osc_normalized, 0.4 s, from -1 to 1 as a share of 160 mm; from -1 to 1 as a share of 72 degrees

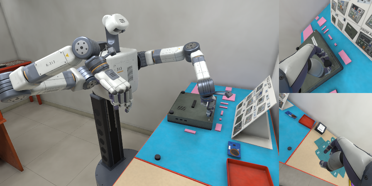R 461 -340 337, 0 0 -100, 98 18 0, 15, tips 15 25 125, 15 68 125, 6 43 74, -10 41 66, -22 39 60. L 578 193 99, -1 0 -100, 17 -99 0, 21, tips 16 -28 124, 24 -65 126, 6 -64 125, -10 -43 56, -22 -42 50. Base. Camera 867 -689 628, -61 67 -41, 75 66 -5

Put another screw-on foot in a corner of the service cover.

[0.000, 0.000, 0.000, 0.000, 0.000, 0.000, 0.68, 0.000, 0.000, 0.000, 0.000, 0.000, 0.000, 0.000, 0.000, 0.000, 0.000, 0.000, 0.000, 0.000, 0.000, 0.000, 0.014, -0.003, -0.038, 0.000, 0.000, 0.000, 0.88, 0.000, 0.000, 0.000, 0.000, 0.000, 0.000, 0.000, 0.000, 0.000, 0.000, 0.000, 0.000, 0.000, 0.000, 0.000, 0.000, 0.000, 0.000]
